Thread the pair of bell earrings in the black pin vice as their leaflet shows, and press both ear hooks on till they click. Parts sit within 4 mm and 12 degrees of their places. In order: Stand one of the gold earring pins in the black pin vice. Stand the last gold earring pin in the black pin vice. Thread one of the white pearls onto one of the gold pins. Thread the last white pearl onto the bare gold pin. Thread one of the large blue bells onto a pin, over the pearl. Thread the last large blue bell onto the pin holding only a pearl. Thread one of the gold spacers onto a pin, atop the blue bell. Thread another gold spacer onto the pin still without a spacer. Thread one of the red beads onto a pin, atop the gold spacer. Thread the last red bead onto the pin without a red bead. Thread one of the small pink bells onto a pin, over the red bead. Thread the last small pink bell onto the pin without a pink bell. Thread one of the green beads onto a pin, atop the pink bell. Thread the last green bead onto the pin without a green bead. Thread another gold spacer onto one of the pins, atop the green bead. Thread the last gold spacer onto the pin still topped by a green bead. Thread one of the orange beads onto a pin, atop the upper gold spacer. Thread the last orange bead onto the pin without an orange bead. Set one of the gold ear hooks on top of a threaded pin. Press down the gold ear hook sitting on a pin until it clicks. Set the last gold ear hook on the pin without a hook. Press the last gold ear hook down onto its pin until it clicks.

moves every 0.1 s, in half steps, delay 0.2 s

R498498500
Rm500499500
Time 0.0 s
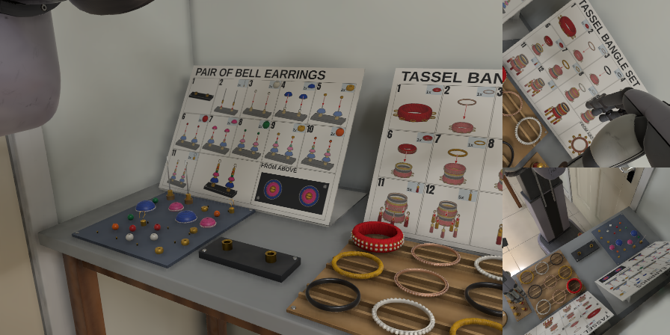C517 R576516374500600500543500590081t513490603i518589604m503590605r489590602e511426359

Ri498500500m500484499r500491501
Ri496500500m500463488r500464495
Ri496500500m501454468r502447472
Rm502466464r502458456
Rm501485474r502482465
Rm501496489r501497483
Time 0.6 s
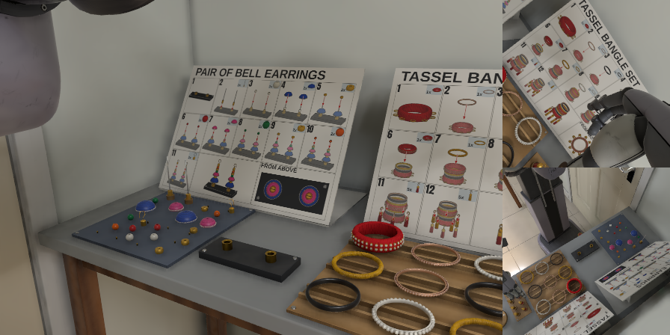C517 R576516374500600500543500590064t513490603i514589604m504544583r490542585e511426359

Rm500499494r500499494
Rm500500496r500500495
B498505500
B492516500
B485531500
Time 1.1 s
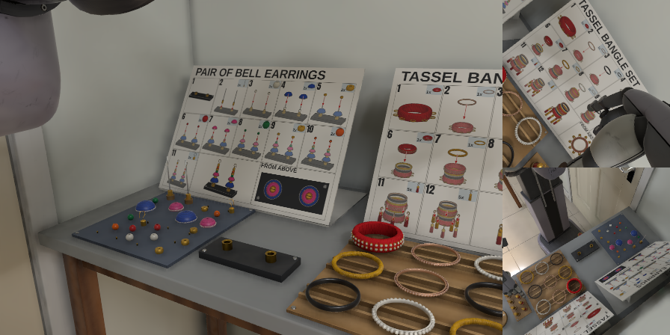C517 R576516374500600500543500590060t513489603i513588604m505537563r492533556e511426359

B480541500
B479545500
B481540500
B486529500
B494514500
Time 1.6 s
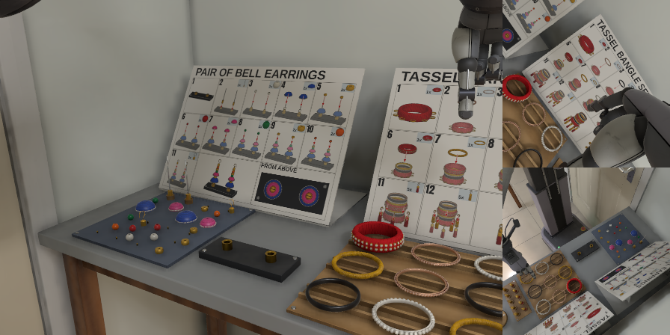C517 R554515374500600500543500590060t513489603i513588604m505537562r492533555e493425359

hold
hold
hold
hold
hold
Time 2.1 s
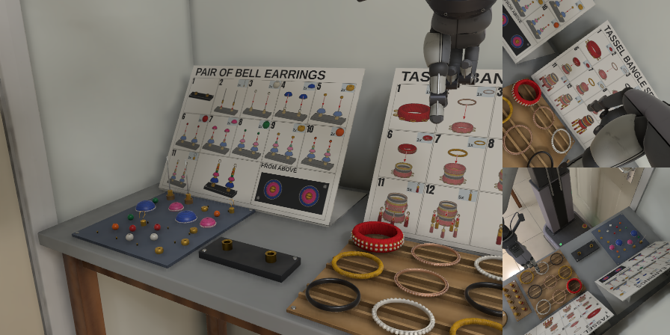C517 R550516374500600500543500590060t513489603i513588604m505537562r492533555e485426360

R496500500
R500514500e502516500
R500534500e502534500
R498552500e502550500
R496564500e506560500
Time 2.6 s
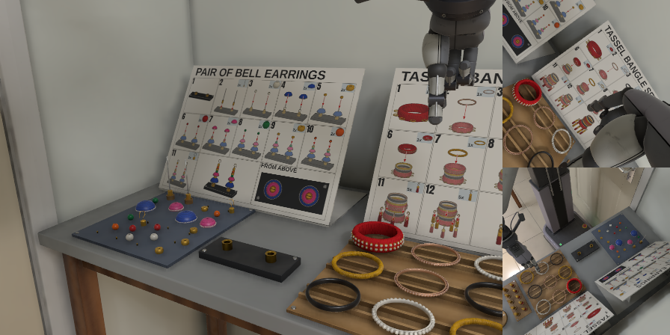C517 R550517374500600500543500590060t513489603i513588604m505537562r492533555e485426360

R496564500e504560500
R498560500e504560500
R498556500e502558500
R498548500e498554500
R498534500e494546498
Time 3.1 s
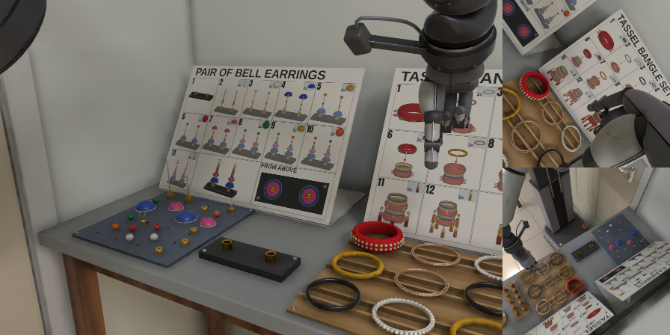C517 R549528374500600500543500590060t513489603i513588604m505537562r492533555e486437360

hold
hold
hold
hold
hold
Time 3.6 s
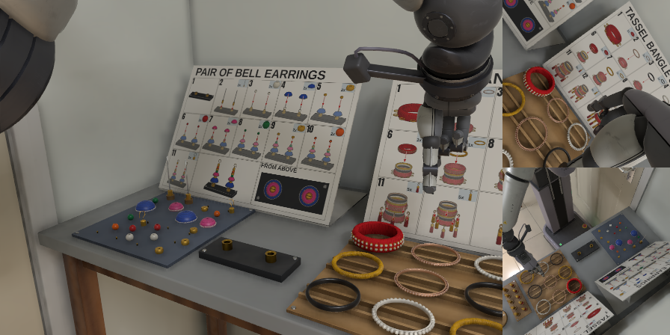C517 R550535374500600500543500590060t513489603i513588604m505537562r492533555e485445360

R496502500
R490506507502498502500
R481516519506494504500
R467530537512488505500
R450544554519482509500e518516505
R433556569525476510500e525522506
R416562583531474512500e529528508
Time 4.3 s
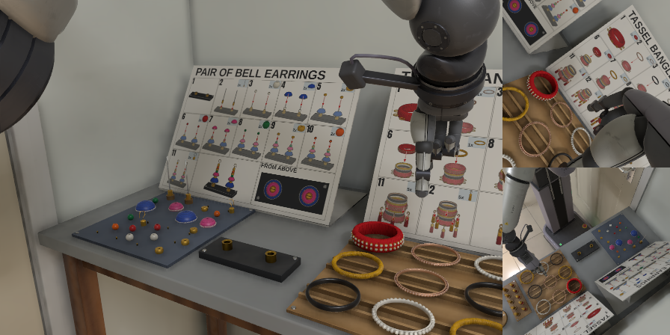C517 R548536376499600502542499591060t513489603i513588604m505537562r492533555e486445359

R399564596537472511500e535532505
R383560603545474513500e538538503
R372552610551476510500e542542501
R364540613557482508500e544548499
R362524613560490503500e546552497
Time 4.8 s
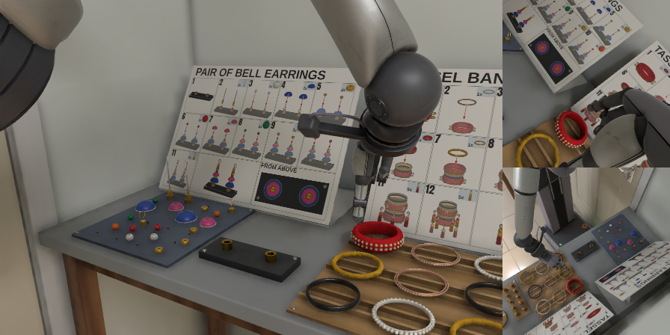C517 R531549393489597522525481595060t513489603i513588604m505537562r492533555e491450361

R364508609562500499500e548554494
R373494602558512496500e548558492
R387484591550524494500e547562490
R404478580538534493500e543564489
R421480566524542494500e543566485
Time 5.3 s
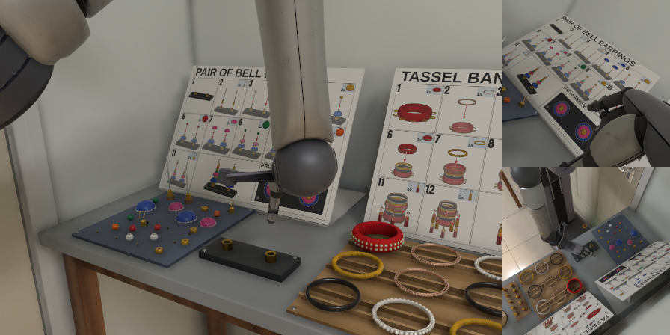C517 R504554416484581557520446582060t513489603i513588604m505537562r492533555e500460360

R436486553506546498500e539566485
R447494540490546503500e537566481
R454502528477544508500e535566479
R457506515467536513500e532564475
R456504505459530517500e528562474
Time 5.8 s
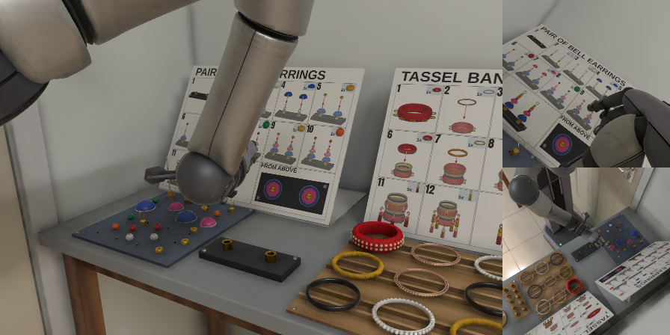C517 R489551430504571570538434565060t513489603i513588604m505537562r492533555e508472358

R456498497455520521500e526554470
R455494491456512523500e526550466
R457486487458504525500e521546464
R459480483460498525500e519542464
R460474481464494525500e517536465
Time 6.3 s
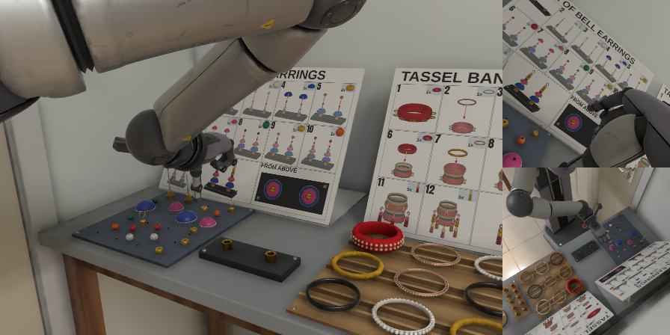C517 R481552431508588547558457569060t513489603i513588604m505537562r492533555e514484353

R464470479470490524500e513534465
R468470478474488522500e512530467
R470468480480486522500e512526469
R475468482483486519500e510518473
R481472483487486515500e508514475
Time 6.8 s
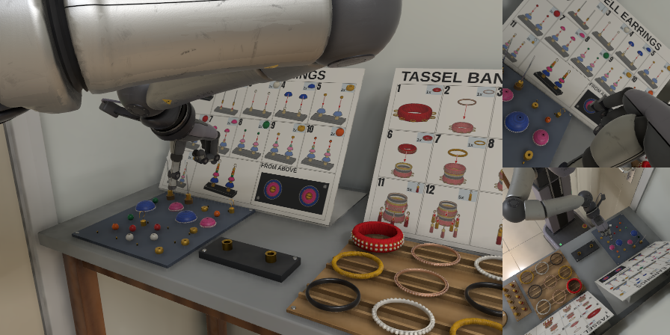C517 R474549427493596527561483577060t513489603i513588604m505537562r492533555e517492346

R485478487491488511500e505512482
R489482491493492509500
R492486495
hold
hold
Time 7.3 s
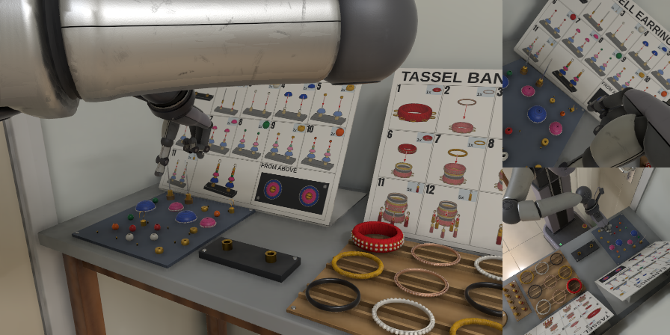C517 R470543423480597515554499584060t513489603i513588604m505537562r492533555e518495342

hold
hold
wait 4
R496474500t500505501i499494501
R496444502500498500500t500510499i499488495
R497410508500496500500t500512494i500488491
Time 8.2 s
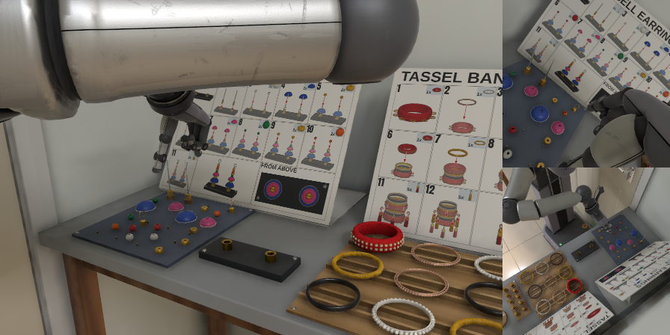C517 R469542423478597514554500584060t513490603i513587604m505537562r492533555e518494342

R495388518500494502500t500513488i500491487e496458506
R495384540500488502500t500511488i501492490e492462523
R495396565502482502500t501512492i501490495
R493436591502472504500t501511497i501490498
R492480609502468504500t501510499i501489500
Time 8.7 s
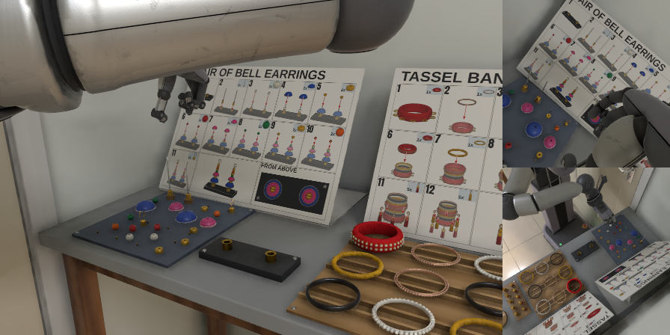C517 R469524426477596513550500586031t513509593i513568593m505537562r492533555e518488343

R491528617502466506500t501510500i501495500
R493562615502468506500i501495500
R494588605502470504500t499496500i500498499m500500499
R493604595502472504500t500496500i500498500m501500500
R494614583504476502500t500500499i500499500e466564557
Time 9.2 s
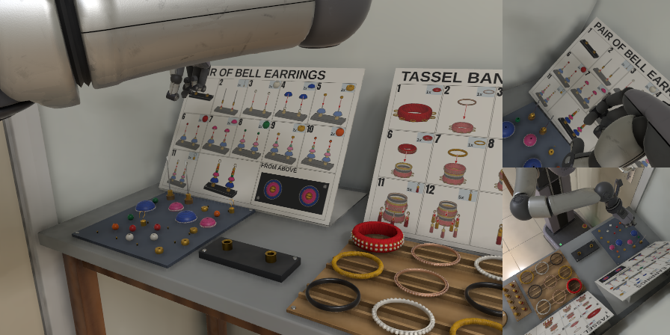C517 R467524447471595508531501595010t514523591i515556592m505537562r492533555e513488355

R494622575504478502500m500500501
R495628563502482502500t500504500
R496632554502484502500t500501499i500497499m500500499
R495632540502488502500t500502500i500499500m500500499
R496628530502490500500i500498499
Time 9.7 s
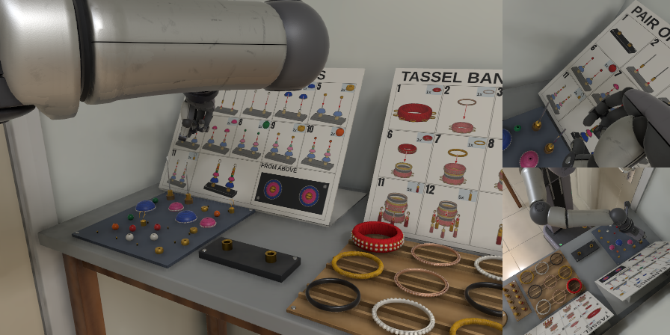C517 R466544462469595504516501599011t514522590i515555592m505536563r492533555e506499367

R497610518i500501500m500500501
R499584510
R498552502
hold
hold
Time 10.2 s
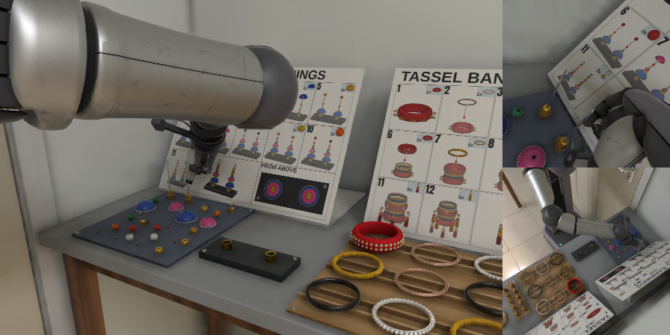C517 R466567468468595503510500600008t514524590i515554591m505536562r492533555e499510373

hold
hold
hold
R492512501
R486526499
R484534499
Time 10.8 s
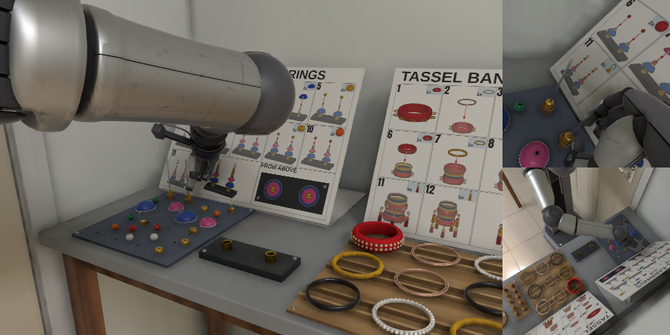C517 R466570468468595503510500600008t514524590i515554591m506536563r492533555e498511373

R486532499
R492522501
hold
hold
hold
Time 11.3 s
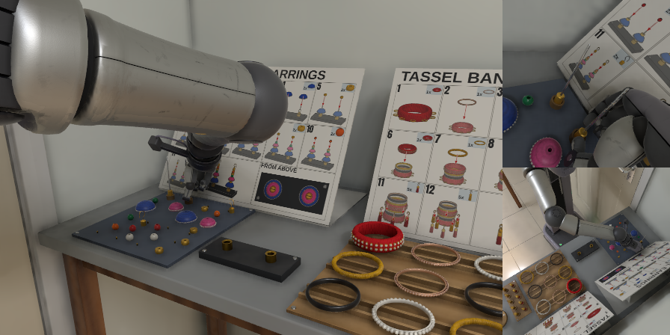C517 R464576468468595503510500600008t514524590i515554591m506536563r492533555e496514374

hold
Rt500504500i500496500
hold
Rt500504500i500495500
Ri500495500
Ri500495500
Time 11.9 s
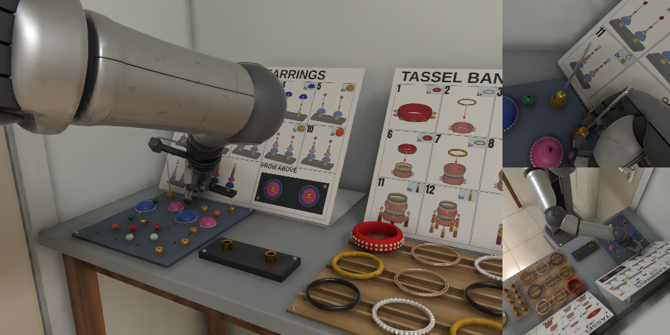C517 R464577468468595503510500600005t514527590i515551591m506536563r492533555e496514375

Rt500498500i500499500
Rt500500498i500498498m500500498r500501499
Rt501501498m500500497r500500498
Rt501504499i501497499r500500497
R498496498i500498500m500500497
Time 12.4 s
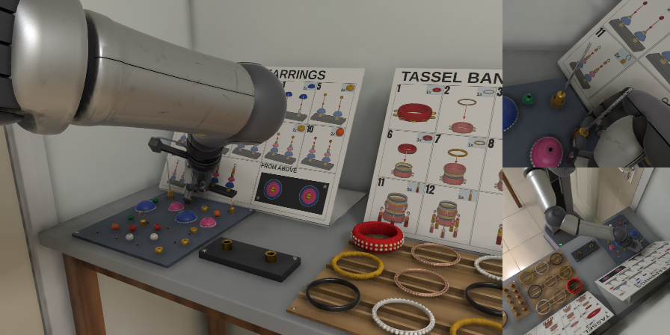C517 R464577468468595503510500600002t514527590i515548591m506536562r491534555e496514375

R500484496r500500498e506502494
R503470488500502500500i500497499m500500498r500501498e517492487
R518468467500506500500m500500498
R532474443500512500500
R544482422500516500500
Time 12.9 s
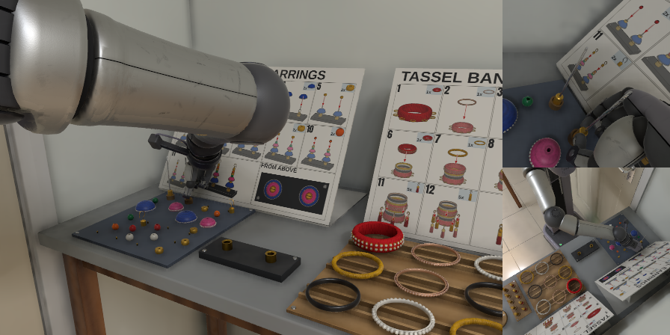C517 R464574468468595503510500599001t515528590i515548592m506537558r491534551e497514374

R551486412500518500500
R553488408500518500500
R553490408500518500500e553494408
R553492408500518500500
R553492408500518502500
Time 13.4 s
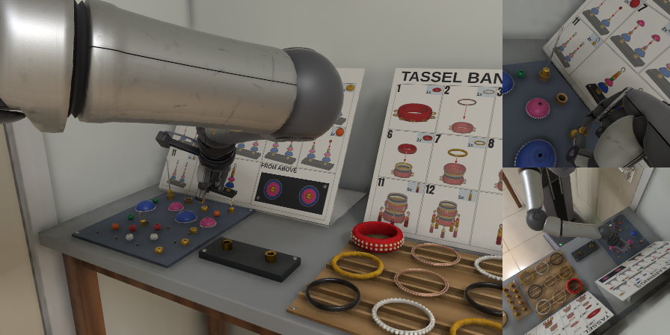C517 R474571453469595507521500598001t515528590i515547592m506537556r491535551e509510361

R553492408500518500500
R553492406500518500500
R551492406498518500500
R553492406498518500500
R553494408498518500500
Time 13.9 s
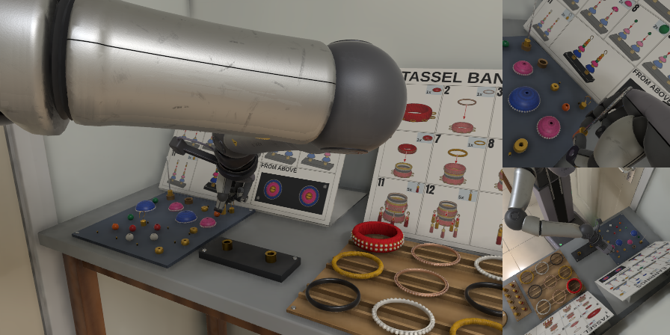C517 R484570436469595511532499595001t515528590i515547592m506537556r491535551e517508342

R553494408500518500500
R553496408500518500500
R553496408500518500500
R551496412500518500500
R546498418500516500500
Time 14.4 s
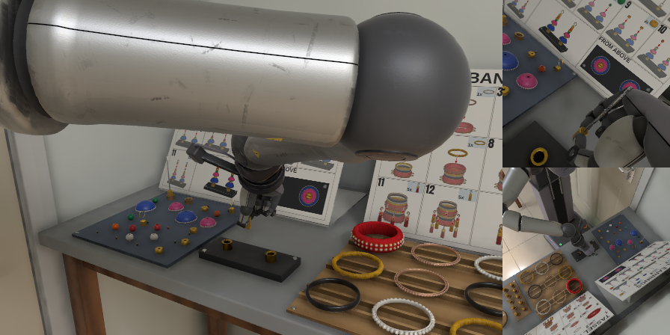C517 R495569418471595515544500590001t515528590i515547592m506537556r491535551e520504322

R539500433500514500500
R528502450498510500500
R518502469
hold
hold
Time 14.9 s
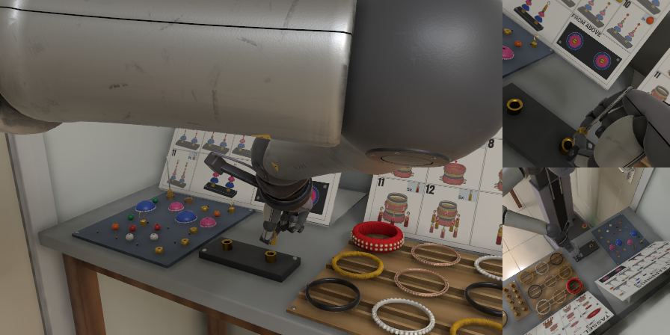C517 R505569402472594518553500585001t515528590i515547592m506537556r491535551e518500307

hold
hold
R490506507
R483514513
R481522513
R489524509
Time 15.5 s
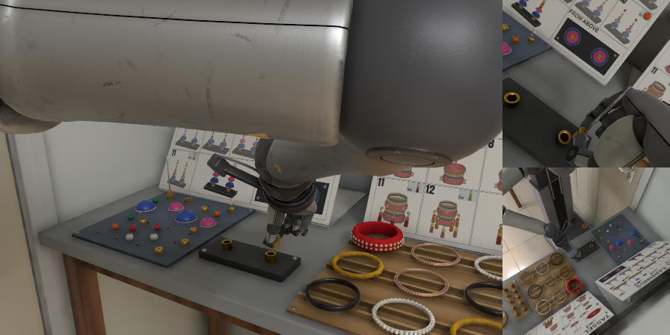C517 R505569401472595517554500584001t515528590i515547592m506537556r491535551e517499305

R492524505
R496520500
R498514500
hold
hold
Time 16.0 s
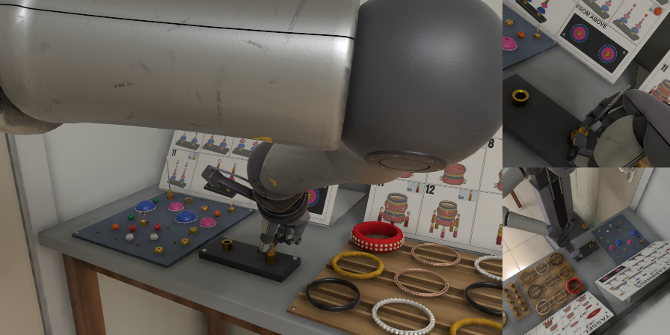C517 R503573403472595517554500584001t515528590i515547592m506537556r491535551e518501308

hold
R498500500
hold
Rt500502499
Rt500501500i500499500
Rt500499500i500501500
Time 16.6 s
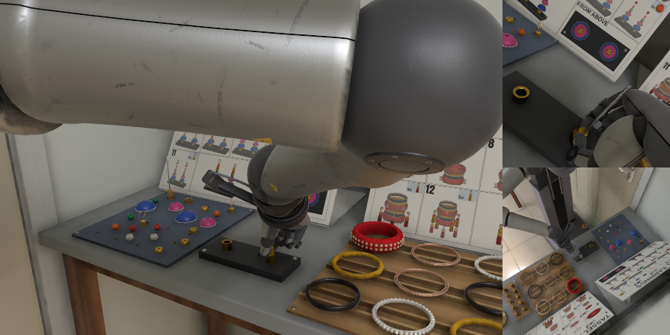C517 R503575403472595517554500584001t515528590i515547592m506537556r491535551e518502309

Rt500498500i500502500
Rt500496500i500504499
Rt500495500i499504499
R498494500t500498500i499505500m500500502r500500501
R498472500m500500504r500499503
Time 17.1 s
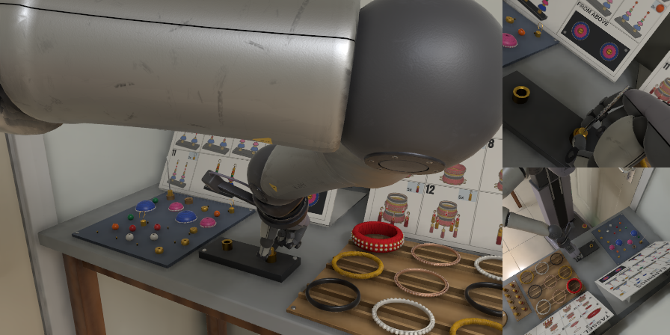C517 R503575403472595517554500584004t515527591i515549592m506537556r491535551e518502309

R498446502m500500504r500499504
R498416502m500500503
R496402502r500500502
R487410517m500500501
R473432536500500500500
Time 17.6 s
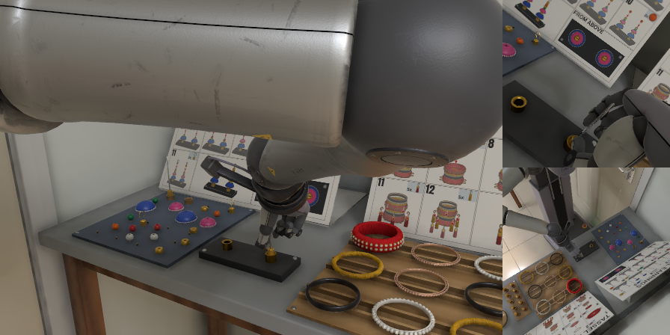C517 R503570403473595517554500584009t515524591i515554592m506536560r492534554e518500307

R453462566m500500501e513516565
R439484593
R428502608
R421510616
R419518618502502500500
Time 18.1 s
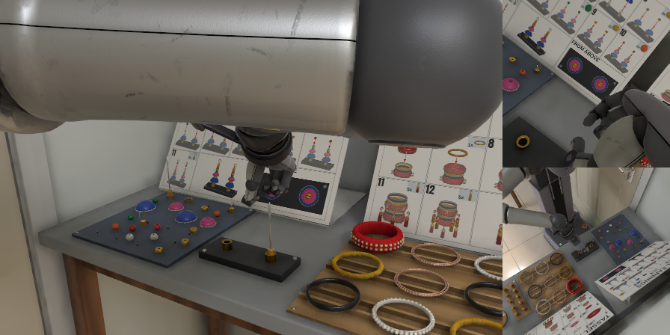C517 R498556411473595517554500584009t515524591i514555592m506536562r492534555e519500313

R419520616e481536640
R419524616e468538637
R419524616e458536632
R419526616e448532628
R420528614e437530625
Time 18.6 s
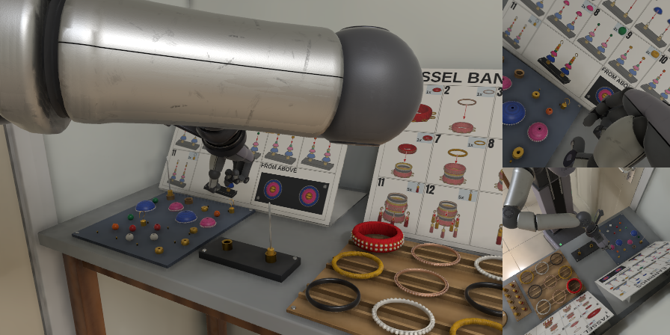C517 R484559432472594518554500584009t515524591i514555592m506536562r492534555e518507340

R420528614e429528618
R420530614e418526612
R422530612e410524605
R426532606
R438528587
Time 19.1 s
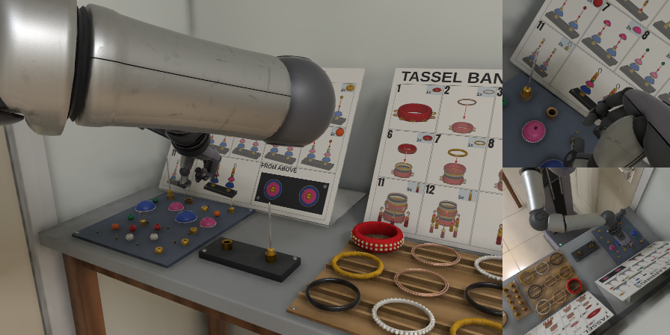C517 R467565457472594518555500584009t515524591i514555592m506536562r492534555e505512365

R453524564502502500500
R473514538
hold
hold
R498500500
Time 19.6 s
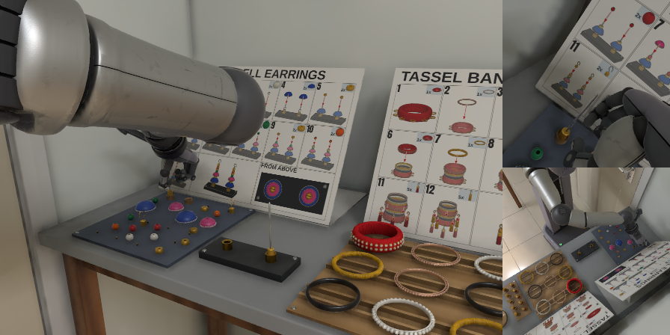C517 R456570473472594518555500584009t515524591i514555592m506536562r492534555e490515379

hold
hold
R492512503
R488524505
R486532505
R488532503
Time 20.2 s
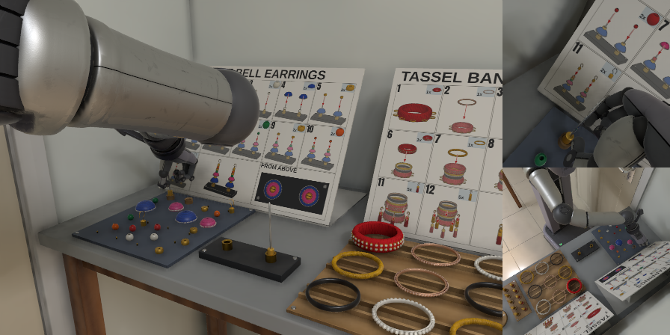C517 R455571474472594518555500583009t515524591i514555592m506536562r492534555e489516380

R494522502
hold
hold
hold
hold
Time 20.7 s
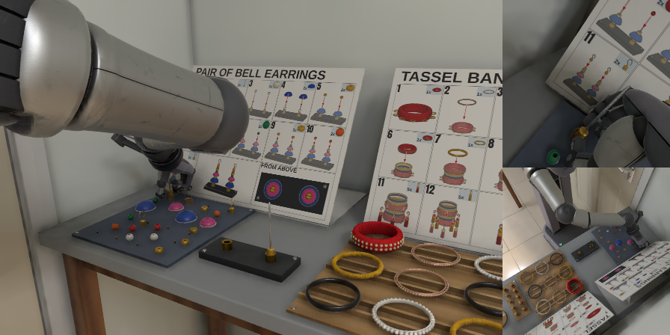C517 R454577475472594518555500583009t515524591i514555592m506536562r492534555e486518381

Rt500504500i501496500
Rt500505500i501495500
Ri501495500
Ri500495500
Ri500495500
Rt500497499i500499499
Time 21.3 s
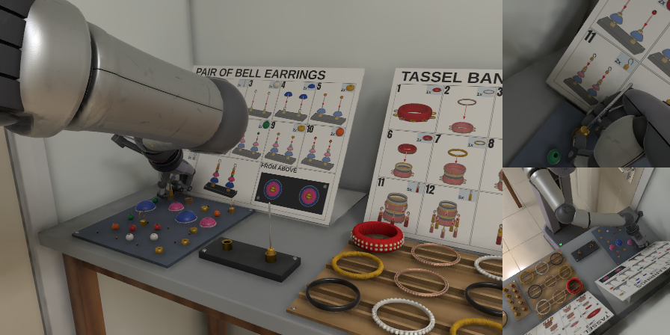C517 R453577475472594518555500583003t515528591i515550592m506536562r492534555e486518381

Rt500500498i500498498m500500498r500500498
Rm500500497
Rt500503499i500497499r500500497
R500496498m500500497
R500482494r500500498
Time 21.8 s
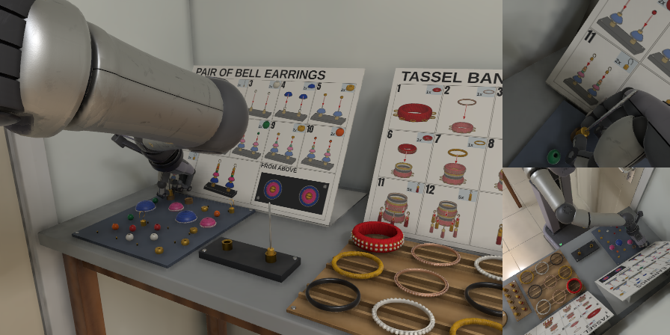C517 R454577475472594518555500583002t515527589i515547591m506536560r492534554e486518381

R505470488m500500498r500501498
R517468465e542490475
R532474439e563494455
R542480421i501497499e576496438
R549486410e579494428
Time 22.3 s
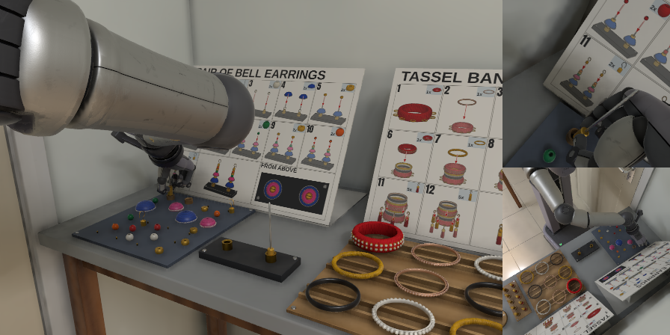C517 R454574473472594518555500583002t514528590i515547592m506536557r491535550e488517380

R551488406e574492422
R551490404498500500500e570490416
R551490402e564488415
R551490402e559486411
R551492402e553484410
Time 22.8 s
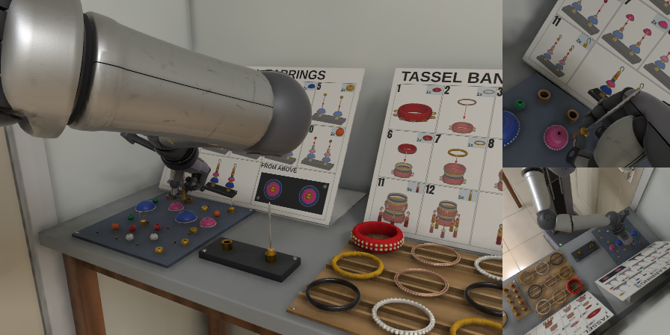C517 R464571457473594519555500583001t514528590i516547592m506536557r492535550e503516366

R551492404498498500500e549482404
R551494404
R551494404
R549494404
R549494404
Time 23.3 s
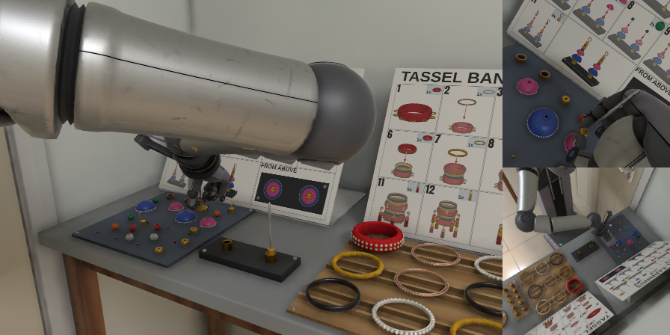C517 R475569438473594518555500584001t514528590i516547592m506536557r492535550e514512348

R547496406
R546498412
R537500429
R528502448
R516502469
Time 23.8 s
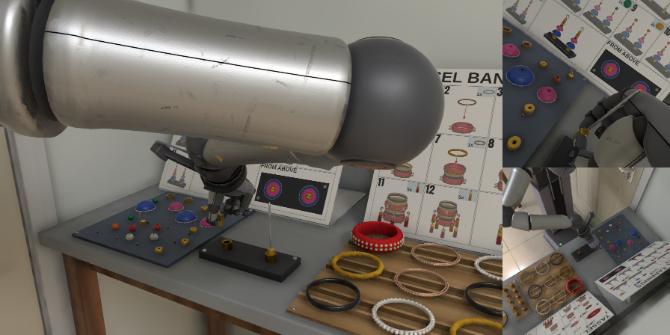C517 R484569421472594518555500584001t514528590i516547592m506536557r492535550e519507327

R507502483
R502500494
Rt501503500
R498498500500500498500
hold
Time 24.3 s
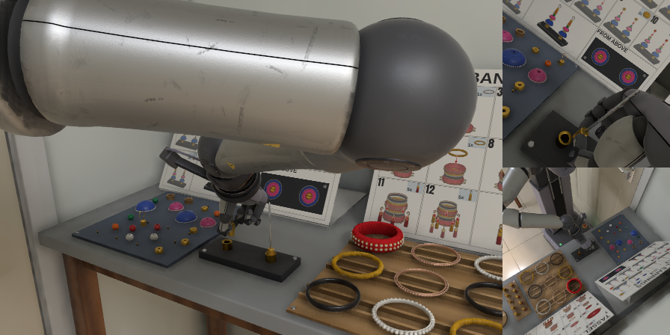C517 R489569412472594518555500584001t514528590i516547592m506536557r492535550e519505320

hold
hold
R490508507
R485516511
R485522509
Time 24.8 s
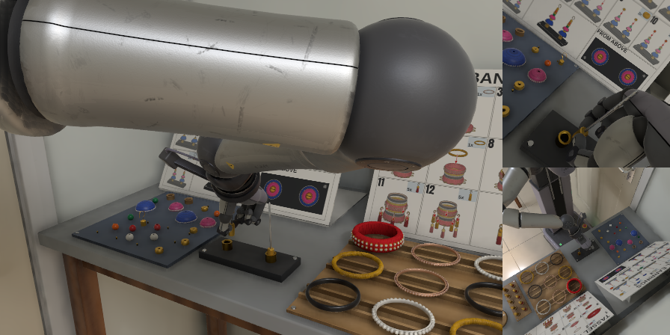C517 R489569412473595517555500584001t515528591i516547592m506536557r492535550e519505320

R490522507
R496520502
R496520500e498514502
R496514500
hold
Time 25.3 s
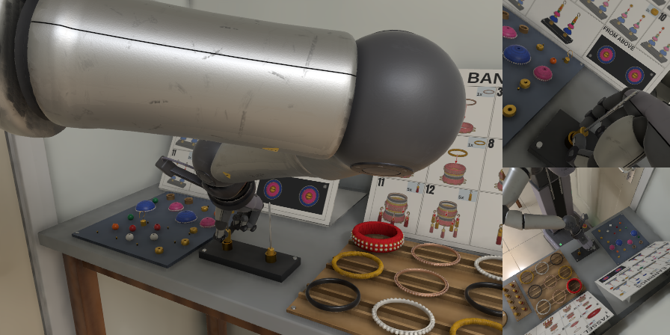C517 R487572414473595517555500584001t515528591i516547592m506536557r492535550e519507323

hold
hold
hold
Rt500501499i500498499
Rt500499500i500499500
Rt500498500i500502500
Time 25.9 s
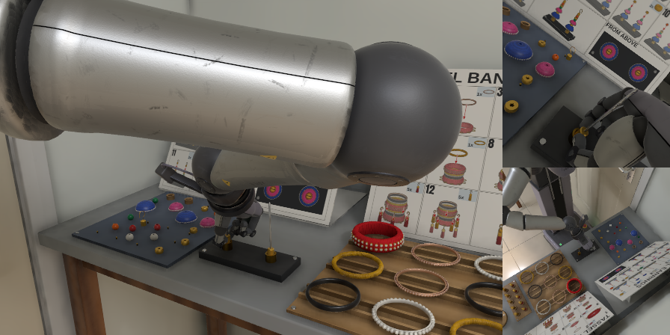C517 R487575414473595517555500584001t515528591i516547592m506536557r492535550e519508323

Rt500497500i500503500
Rt500496500i500504500
R500496500t500495501i499507500m500500501r500500501
R500474500t500498500m500500503r500499503
R498446500t500501500m500500504r500499504
